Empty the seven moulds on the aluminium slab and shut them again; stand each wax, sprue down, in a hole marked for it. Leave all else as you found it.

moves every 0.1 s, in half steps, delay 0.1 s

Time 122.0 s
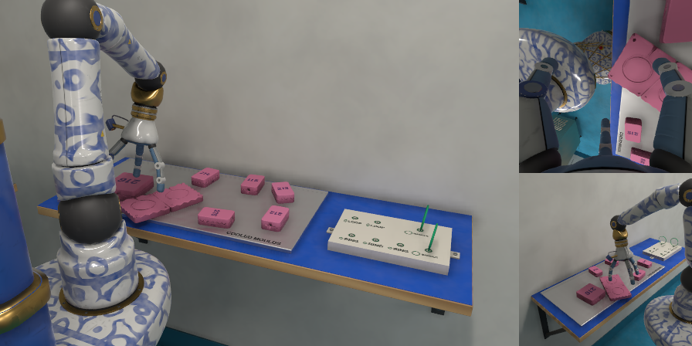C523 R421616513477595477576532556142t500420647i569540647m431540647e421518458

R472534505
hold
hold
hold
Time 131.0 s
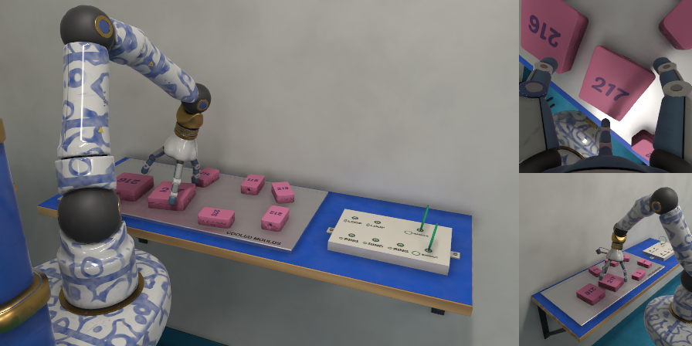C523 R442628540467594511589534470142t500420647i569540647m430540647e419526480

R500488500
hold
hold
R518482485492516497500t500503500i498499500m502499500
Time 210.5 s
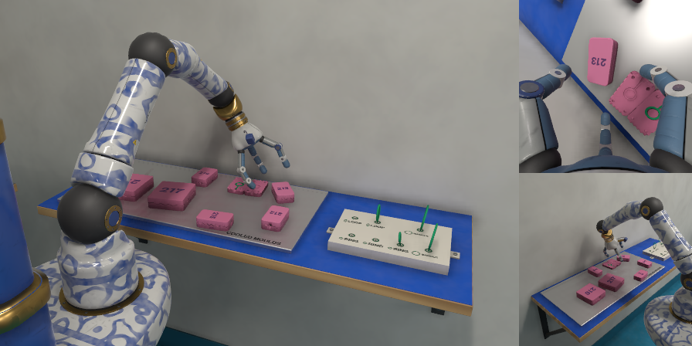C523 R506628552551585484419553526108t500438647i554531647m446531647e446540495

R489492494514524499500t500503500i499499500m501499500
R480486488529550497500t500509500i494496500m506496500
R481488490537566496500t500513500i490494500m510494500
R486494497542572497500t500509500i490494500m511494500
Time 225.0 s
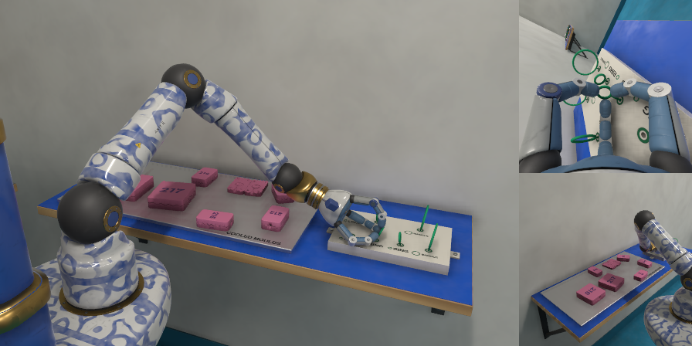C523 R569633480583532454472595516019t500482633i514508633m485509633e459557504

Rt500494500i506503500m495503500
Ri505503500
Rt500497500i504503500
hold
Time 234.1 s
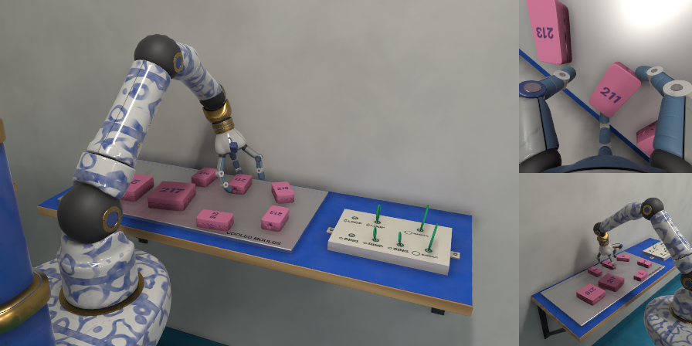C523 R490635558533594490411535529094t500445647i549527646m453525646e449541495

R520498501500502500500t500523496i465482492m534483492
R517498500t500494500i497503500m501503500
R515498500i497508500m502509500
Ri497510500m502511500
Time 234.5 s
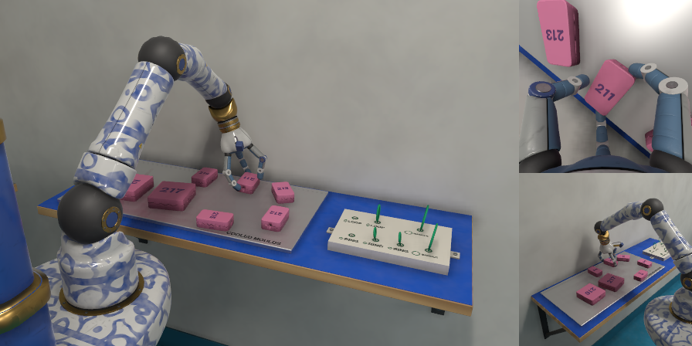C523 R494635558533594489411534529075t500464645i547517646m453517646e450542495

Ri496505500
R500500500i494503500m505504500
Rm506503500
Ri493500500m507501500
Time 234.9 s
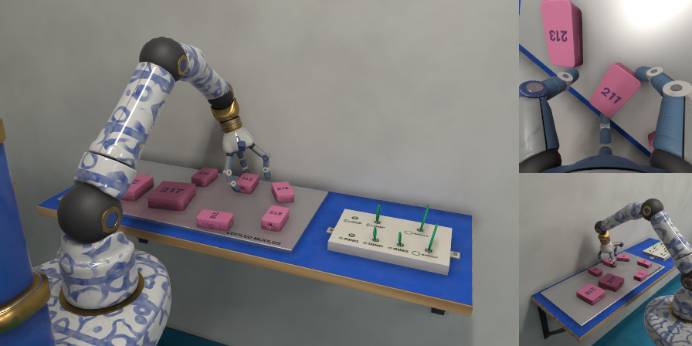C523 R495635558533594489411535529092t500449647i548528646m452528646e451542495

Rt500492500i500503500m500504500
Rt500487500i506506501m494506501
Rt500487500i509507500m491507500
Ri508504500m492504500
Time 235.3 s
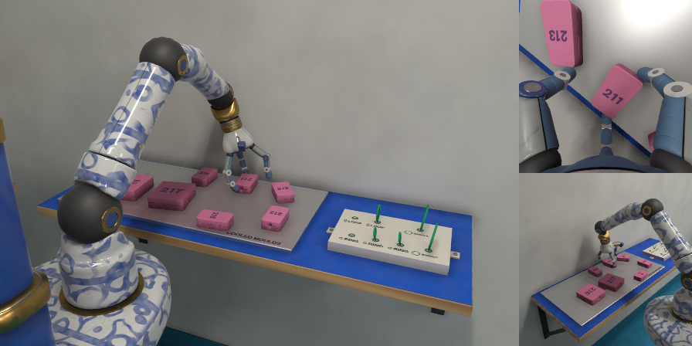C523 R495635558533594489411535529101t500442647i550532647m450532647e451542495

Ri505500500m495499500
Ri502498500m498497500
Ri500498500
hold
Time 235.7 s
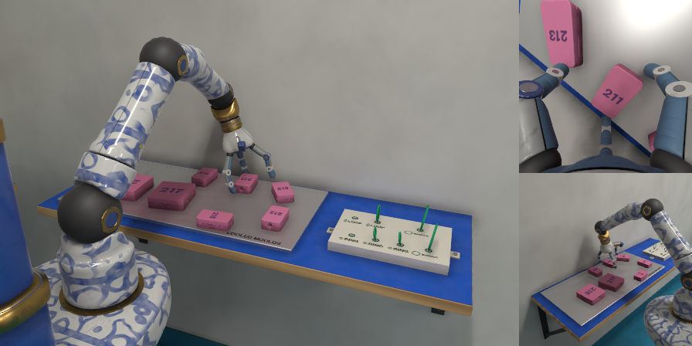C523 R495635558533594489411535529117t500435647i558535647m442534647e451542495

hold
Ri500499500
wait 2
R500492500
R500480500
R500462500
R500450500
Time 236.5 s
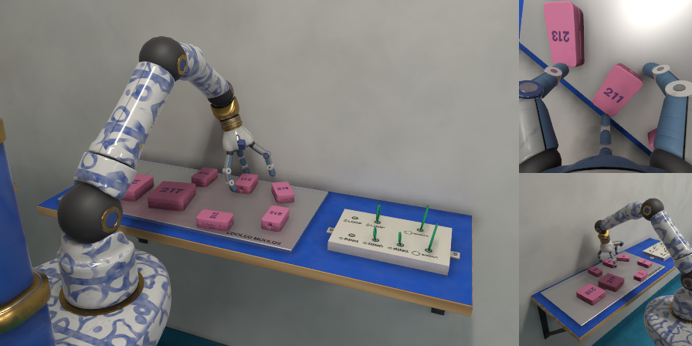C523 R495633558533594489411535529116t500434647i557533647m442533647e451542495

R500466500
R500488500
hold
hold
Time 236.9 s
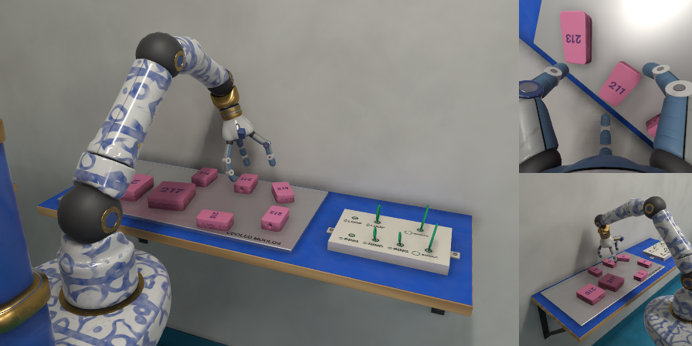C523 R495626558533594489411534529116t500434647i557533647m442533647e450540493

R510480477501500504500t500501500i498499500m502499500
R521462449504502509500t500508501i489494501m511494501
R532460417507504517500t500502500i498499500m503499500
R542470393507504523500t500509501i489494501m511494501
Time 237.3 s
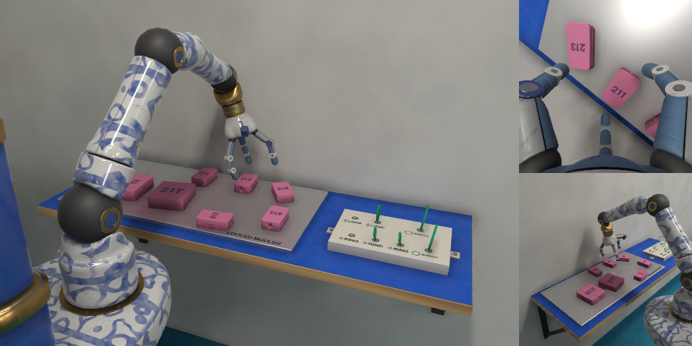C523 R496623555531595490410533530114t500435647i556532647m443533647e451536488

R549482378509504529500t500497499i504502499m496502499
R549490373510504531500
R551500377509506529500
R546510383508506527500t500498500
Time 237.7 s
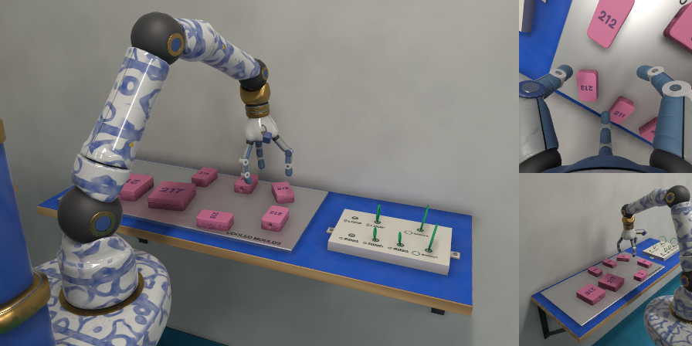C523 R506618528511599497407511534106t500438647i552530647m448530647e454528469

R536524406506504521500
R526532434503502514500
R514522464
hold
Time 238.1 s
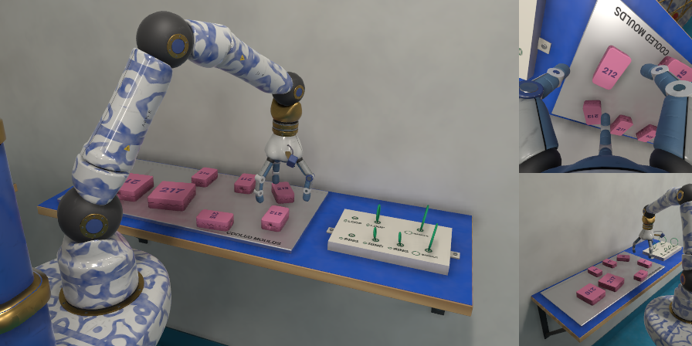C523 R514622508495600502407495537111t500436647i555532646m445532646e460527460

R500500500
hold
R500504500
R496526501500498500500
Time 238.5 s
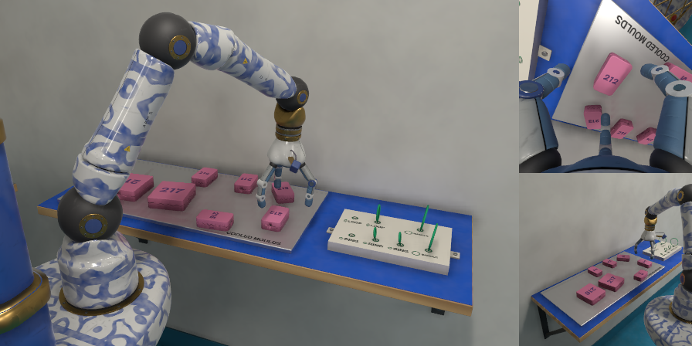C523 R515623506495600502407495537111t500436647i555532646m445532646e460528460

R494548502
R496552501
R499542498
R499530498
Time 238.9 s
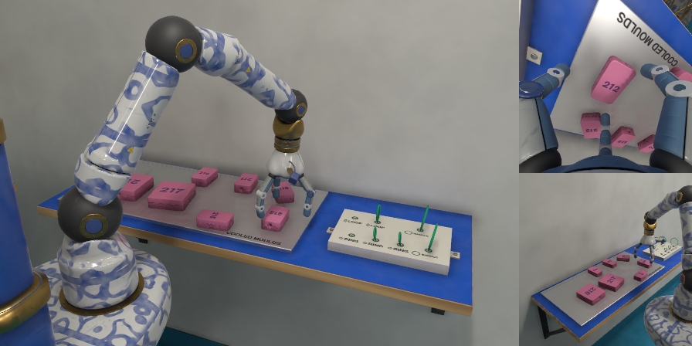C523 R514632506495600502407494536111t500436647i555532646m445532646e463529461

R500518500
hold
R500502500
hold
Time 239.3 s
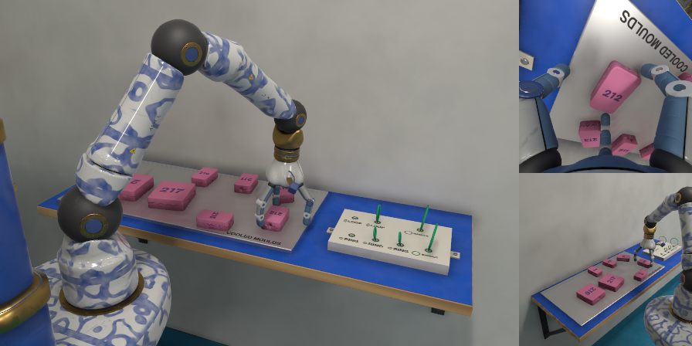C523 R514636506495600502407495536111t500436647i555532646m445532646e464531462

hold
Rt500505500i497498500m503498500
Rt500511500i492496500m508495500
Rt500513500i489494500m511494500
Ri489494500m511494500
Ri500500501m506497500
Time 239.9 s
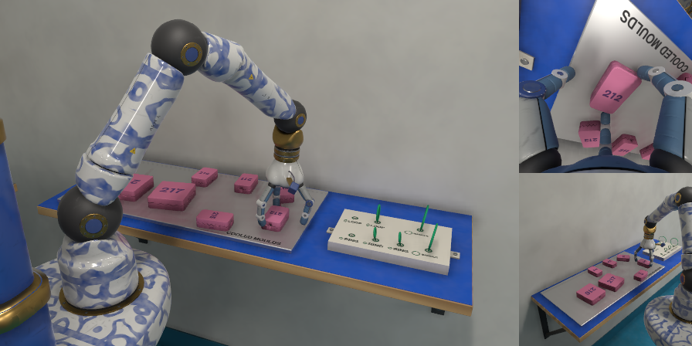C523 R514636506495600502407495536096t500446647i549528646m451528646e465531462

Rt500503500i501501500m500501500
Rt500504500
Rt500507499
Rt500510493
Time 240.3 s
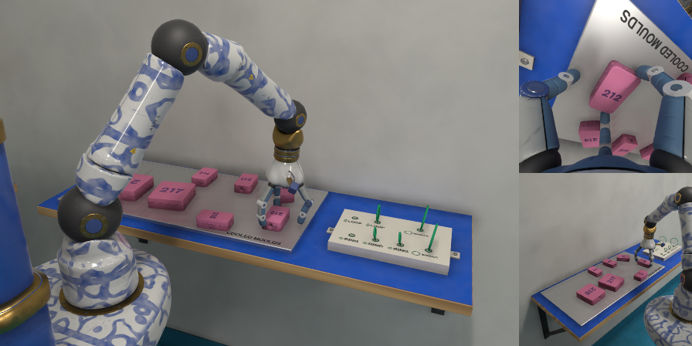C523 R514636506495600502407495536092t500451647i550528647m452527646e465531462

Rt500511491i499500500m501500500
Rt500504500i490495500m510495500
Rt500507503i479489498m521489498
Rt500513501i468483494m532482493
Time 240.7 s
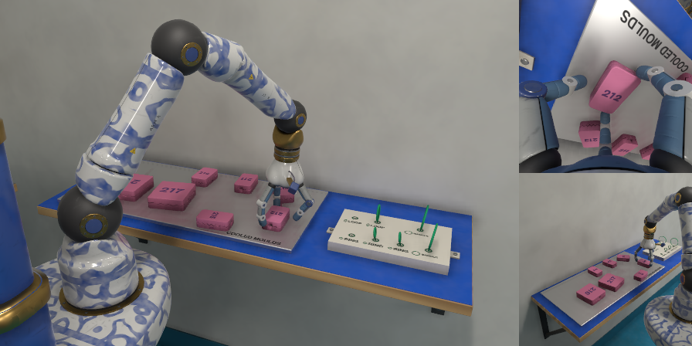C523 R514636506495600502407495536083t500463640i549527646m452527646e465531462

Rt500516497i466483493m534483492
hold
Rt500505499
hold
R500500500503500507500
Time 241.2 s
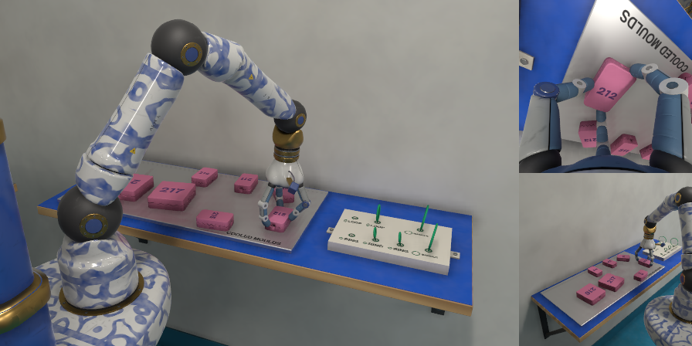C523 R514636506495600502407495536068t500473642i547519646m454517646e465531462

R500502500505500513500
R498504501506500515500m533492492
R494504502508500514500i466491492
R491506504508500514500
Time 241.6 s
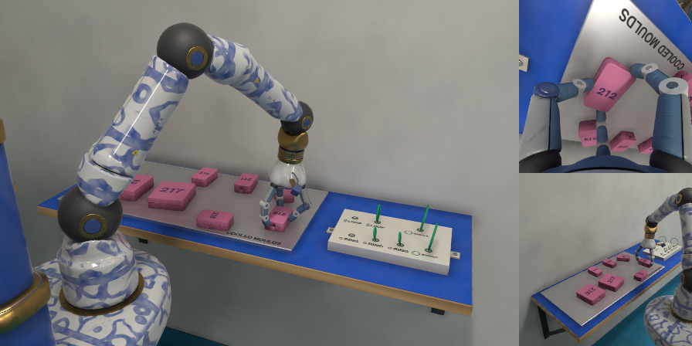C523 R514636506488599504408487536068t500473642i548518646m454517646e468532461

R489506504506500515500i466492493
R493502503506500515500
R494500502505500513500
R498496501504500509500
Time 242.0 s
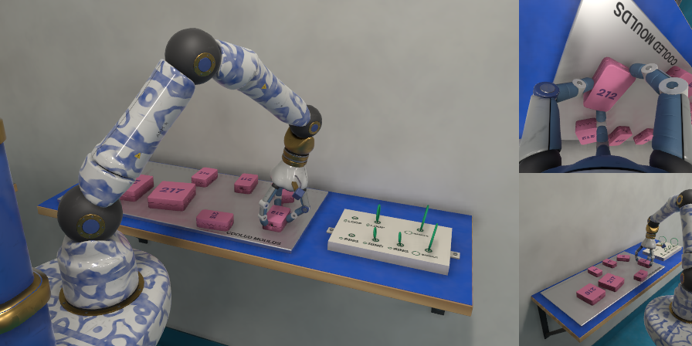C523 R512637507478597509410476535068t500473642i547518646m454517646e471534460

R502492499
R502494499
R502496499500500500500i466493493
R500498500t500506498
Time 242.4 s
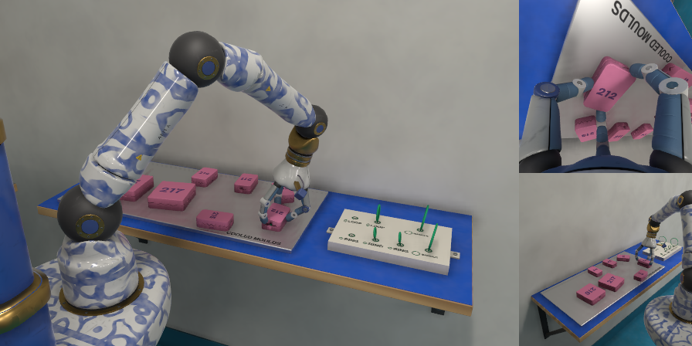C523 R512636507474596510410472535069t500473643i547518646m454517646e472535459

hold
Rt500503499i469495495m530495494
Rt500497501i477500498m522499498
R500498500499500498500t500493502i483503499m517502499
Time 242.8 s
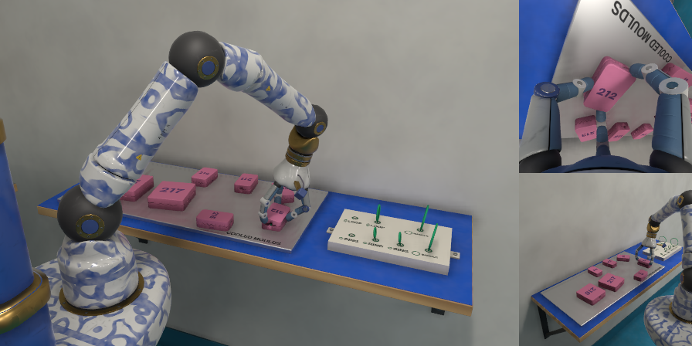C523 R512635507474596510410472535069t500473643i547518646m454517646e472535459

Rt500491502i487505499m513505499
R500500500501500502500t500490502i491502500m510504500
R500500500501500502500t500492501i493501500m507504500
Rt500494501i495501500m505503500
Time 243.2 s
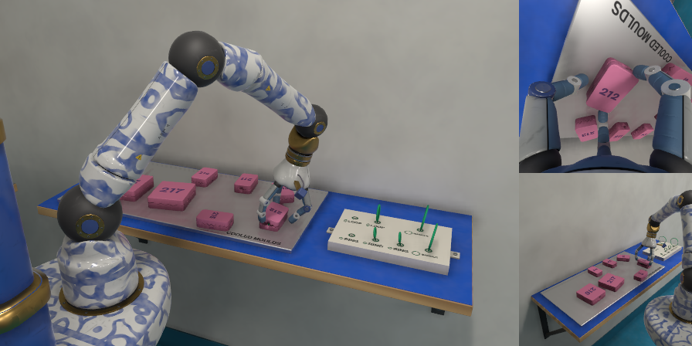C523 R513635507474596510411472535079t500462645i548524647m453522647e472535459

R500500500499500498500t500496501i495501500
R500500500t500497501i496502500m504502500
Rt500498500
Rt500498500i497501500m503501500
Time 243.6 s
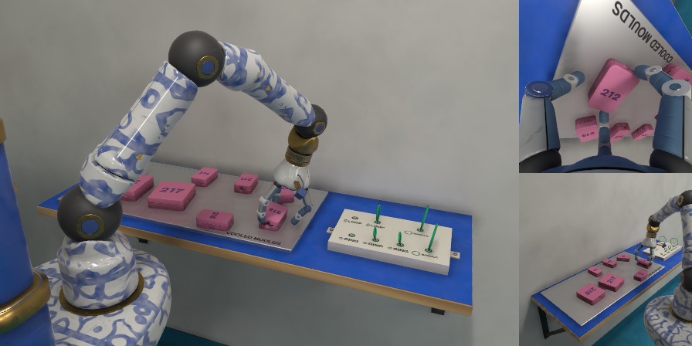C523 R513635507475596510410473535085t500457646i549525647m453524647e472535459

R500496500498500494500i497501500m503501500
R501488497495500487500
R503478497489498472500
R507470495484498459500
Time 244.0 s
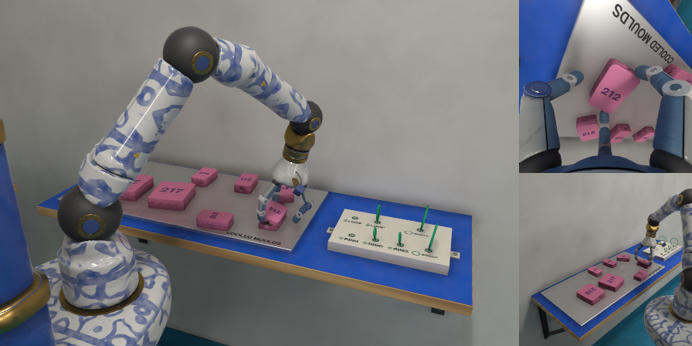C523 R513634506482598507409481536087t500456646i549526647m452525647e470533460

R511466496482500455500
R516470496484500459500
R521478494488500470500m503500500
R524484491493500481500i497500500
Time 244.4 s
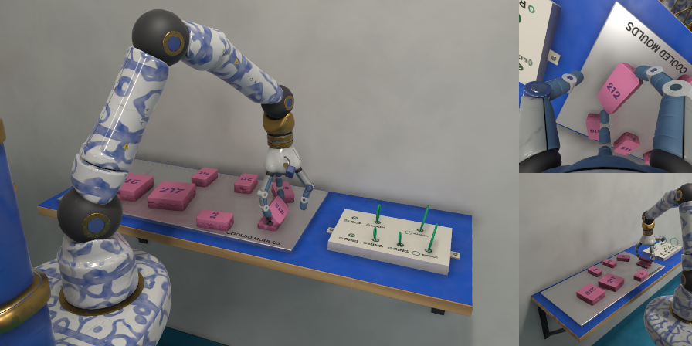C523 R517628505512599495407513536087t500456646i549527647m452526647e457527462

R519492493496500491500
hold
hold
hold
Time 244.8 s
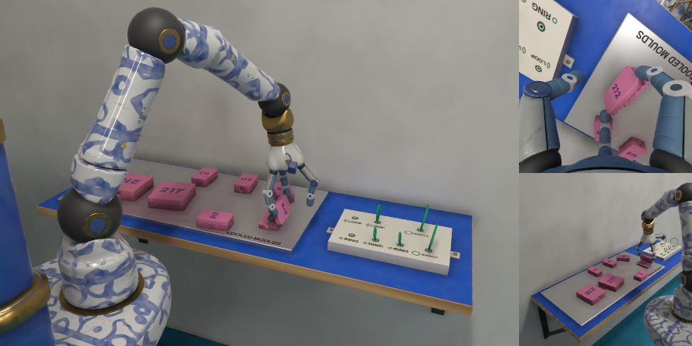C523 R520626504518598493409520535087t500456646i549527647m452526647e455526462

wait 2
R517504493505500513500
R535510486511500528500
R541518484512500532500
R534524487511500528500
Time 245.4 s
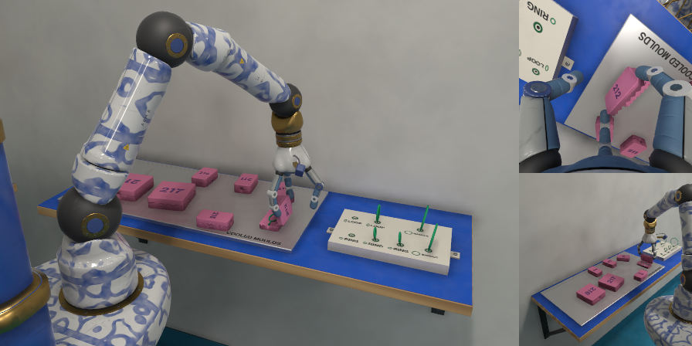C523 R523627503509600497407509536087t500456646i549527647m452526647e461528461

R524526491503500507500
R518526491493500483500
R507522495486500465500
R502522499482500455500
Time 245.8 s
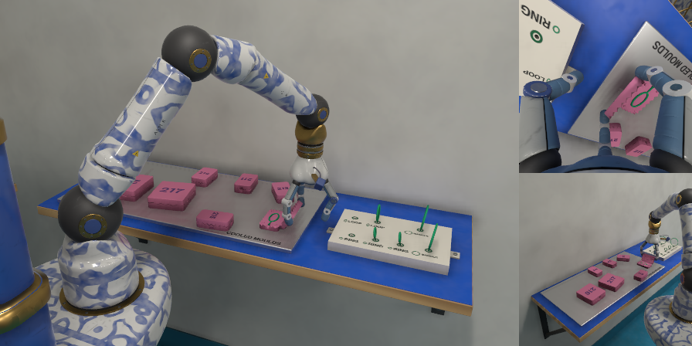C523 R529633500502600499407502536087t500456646i549527646m452526647e468533461

R496516501484500459500
R495510504489498468500
hold
R498500501498500494500
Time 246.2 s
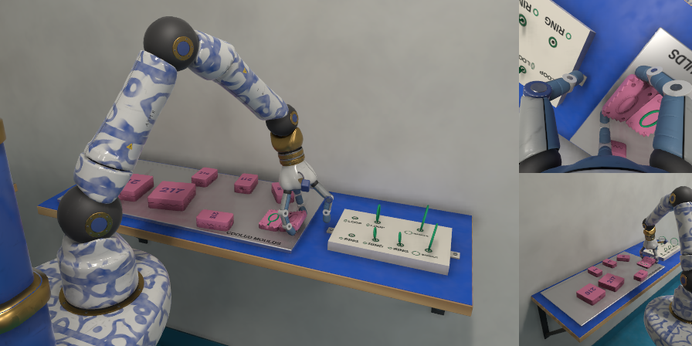C523 R530636500527596489411529535087t500456646i549527646m452526647e459530467

hold
hold
hold
R500498500t500498500i498500500m502500500
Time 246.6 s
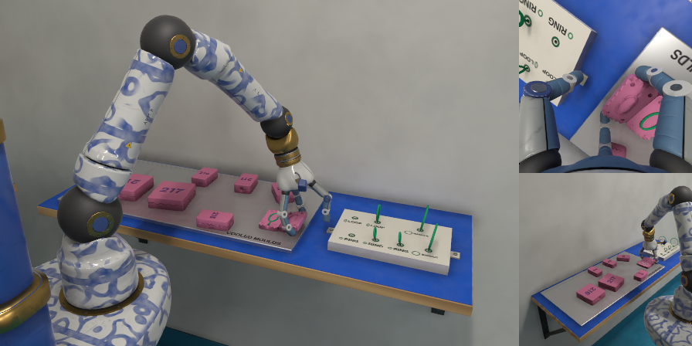C523 R530636500532594488412534534087t500456646i549527646m452526647e459530468

R500490500t500492500i501502500m499502500
R500468500t500485500i504503500m495504500
R500452500t500484500i504504500m494505500
R498464501i504503500
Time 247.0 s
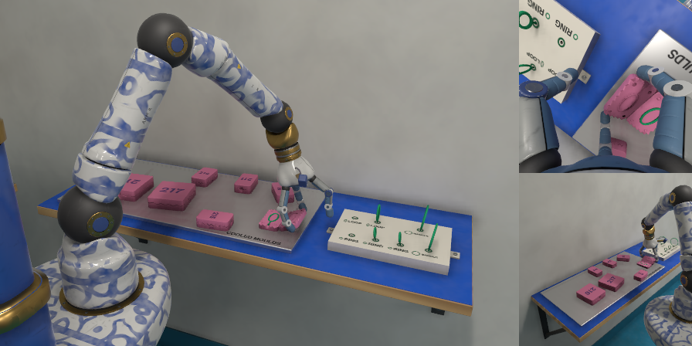C523 R530633500532594488412534534095t500448647i551529647m451528647e457529467

hold
hold
R502500499
hold
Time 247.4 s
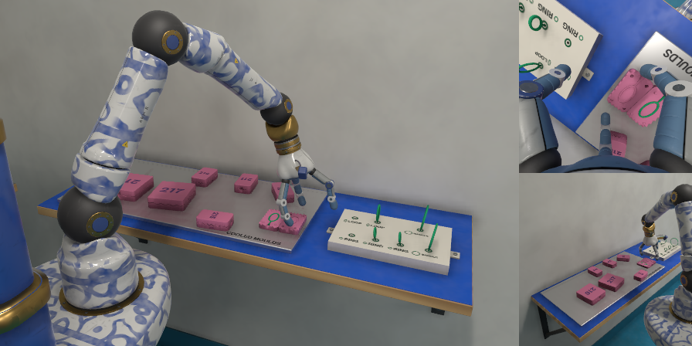C523 R530629500532594488412534534109t500437646i554531647m446531647e456527466

Rt500504500i499499500m501500500
R495494504508520499500t500510500i494497500m506497500
R488488507517548495500t500514500i490494500m510494500
R487488510522568496500t500509500i489494500m510494500
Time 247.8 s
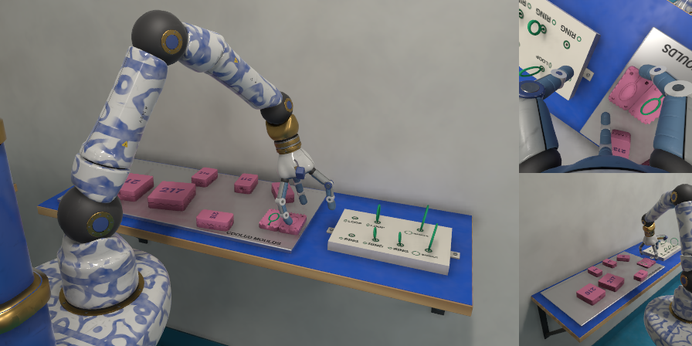C523 R529628500531594488417533545100t500444646i551530647m449530647e456527466

R488492509525578497500t500505500i490494500m510494500
R490496506526582496500t500502500i490494496m510494496
R490498506526582496500t500503500i490494493m510494493
R490500506525582497500t500507498i490494489m510494489
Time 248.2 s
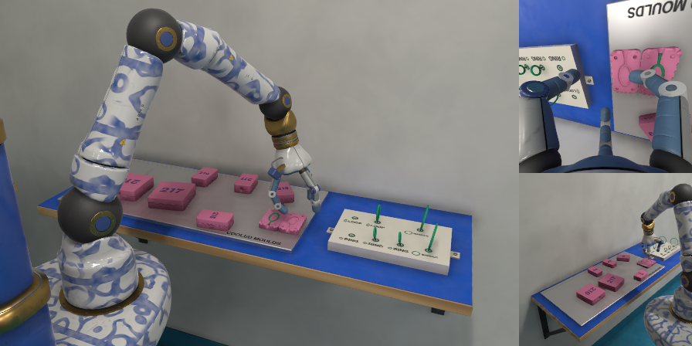C523 R526627502527596490458522588075t500451647i538522645m462522645e453527467

R490502506523582498500t500511493i489494489m511494489
R490502506523584498500t500512490i490494493m510494493
R490500506521582498500t500512489i496498497m504498497
R490500506521582498500t500510492i497498499m502499499
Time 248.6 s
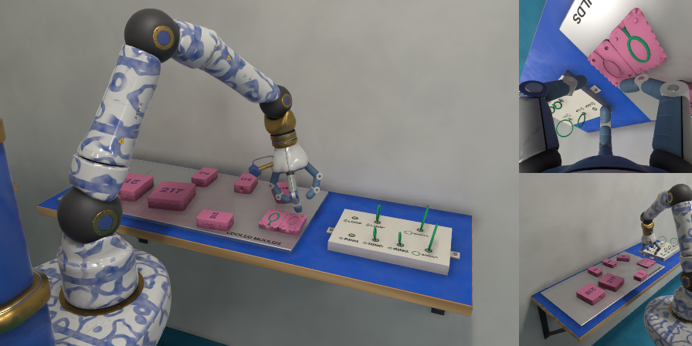C523 R524627504523597491518505598047t500464638i525515633m475515633e452527469

R490502506521584498500t500507496i498499500m502498500
R491502506519584499500t500504500i498499499m502499499
R492502507517584500500t500498504i493496496m508495496
R491502506517584500500t500494503i499499500m501499500
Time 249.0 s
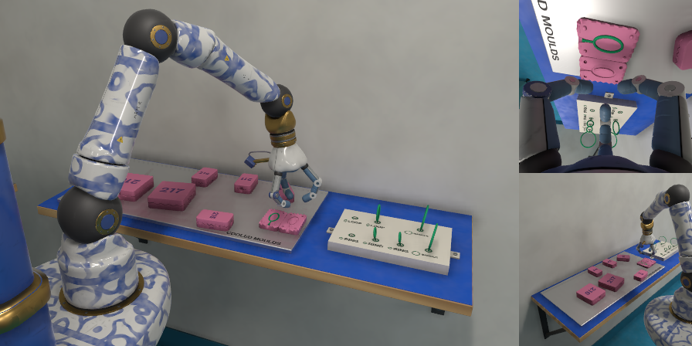C523 R522627505518598493573491568038t500473634i523513633m477513633e450527472

R491502506516584498500t500499498i500500501
R490502506514584499500t500505497
R490504506513584501500t500505497
R491504506513584501500t500503499
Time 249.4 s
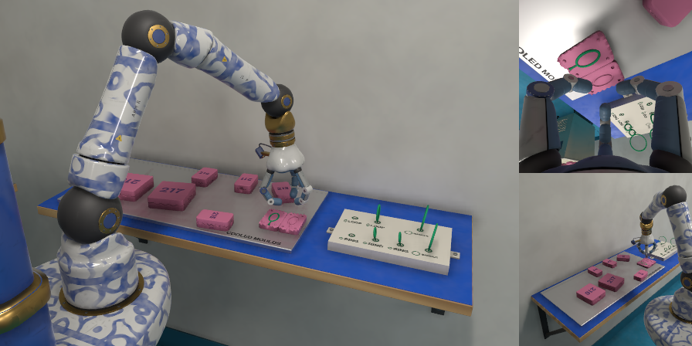C523 R519628507514599494599486510036t500472633i522513633m478512633e449528475

R491504506513586501500
R490504506512586502500
R490504506511586500500
R490504506509584501500
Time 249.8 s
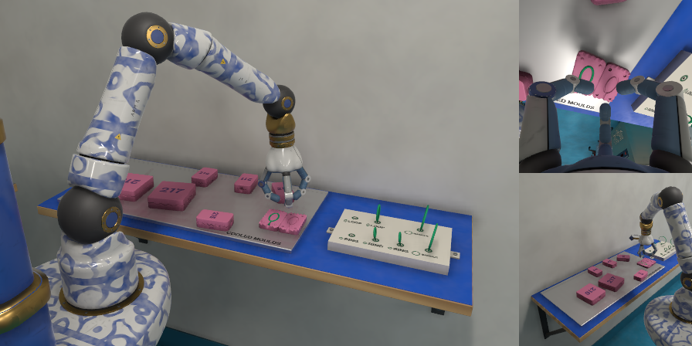C523 R517629508509599496585490448036t500474633i522513633m477512633e448529478

R490506506508584503500
R490506506508584503500
R490506506507586502500
R490508506505586502500
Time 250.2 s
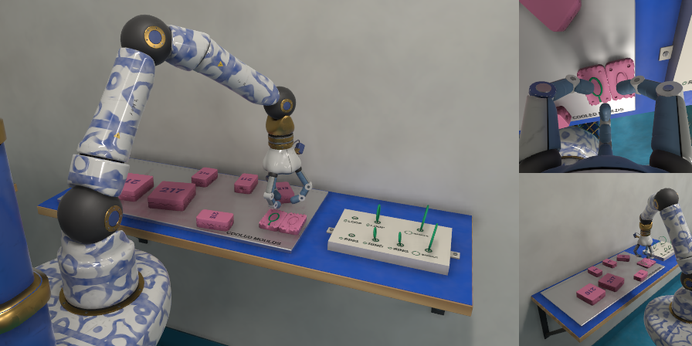C523 R515630510505600498537496407036t500474633i522513633m477512633e446531481

R490510506506586504500
R488518507504578505500
R486526508501570504500
R490522506501546502500
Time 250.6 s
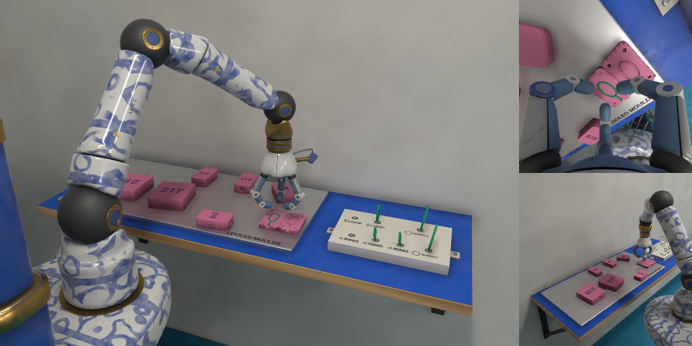C523 R512634511501600500476500403036t500474633i522513633m477512633e445533486

R496510501501518502500
hold
R501500502500500500500
hold
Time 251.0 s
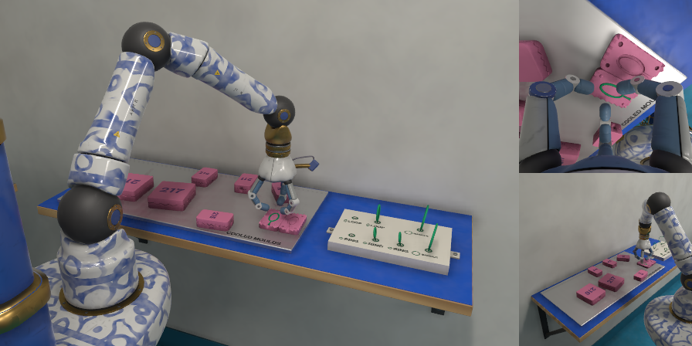C523 R511636512499600500462500407036t500474633i522513633m477512633e445534488

hold
R499502498
R497508499
R498510501
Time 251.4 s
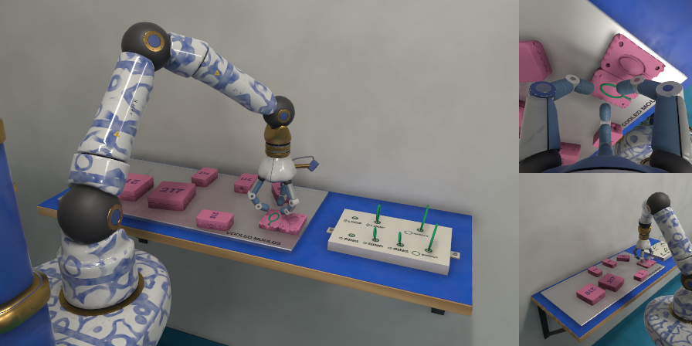C523 R511636512500600500462500407036t500474633i522513633m477512633e444534489

R498510501
R500510500
R500510500
R500512500
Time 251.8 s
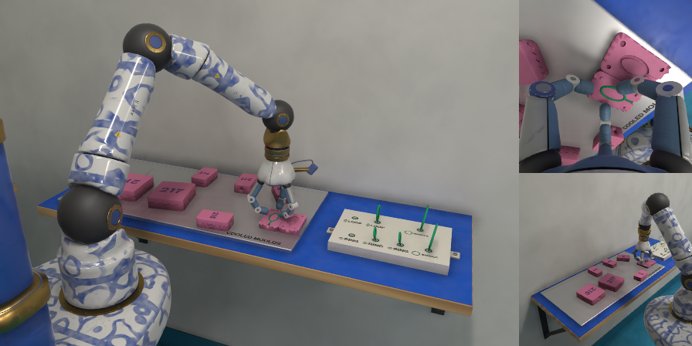C523 R511638512500600500462500407036t500474633i522513633m477512633e445535489

R499512498
R500510500
R500500500m500501500
hold
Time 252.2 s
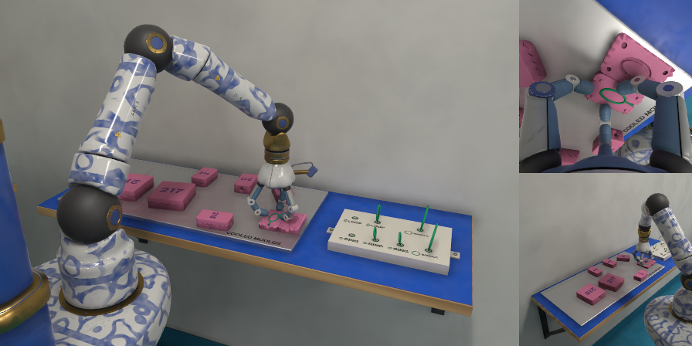C523 R511640512500600500462500407036t500474632i522513632m477512632e445536490

hold
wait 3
R500500500502500499500t500504500i496498500m504498500
Rt500510500i491495500m508495500
Rt500506500i495497500m506497500
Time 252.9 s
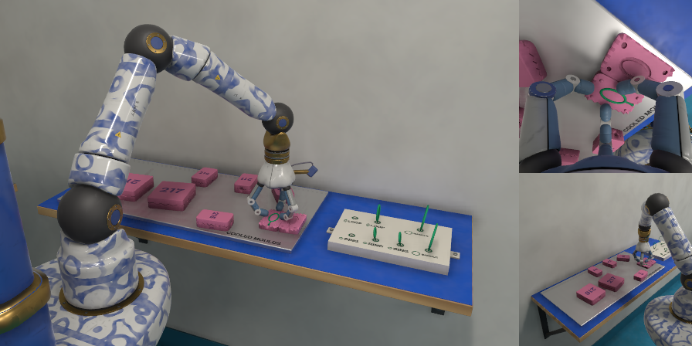C523 R511640512500600500462500407035t500474632i522513633m478513632e445535490

R500502500t500501500i498499499m502499499
Rt500497499
R500502500
R500500500
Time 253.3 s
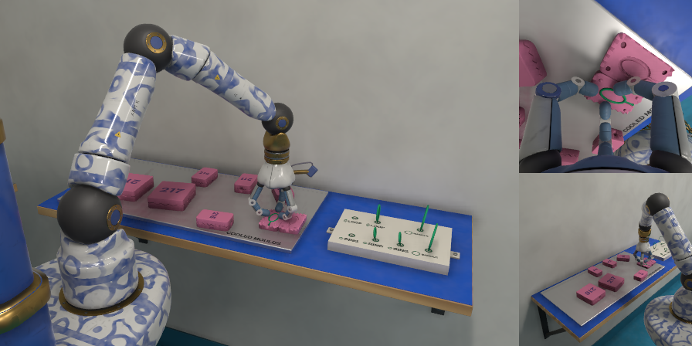C523 R511640512500600501462501407026t500479632i519510632m481511632e445535490

hold
hold
R500498500
hold
hold
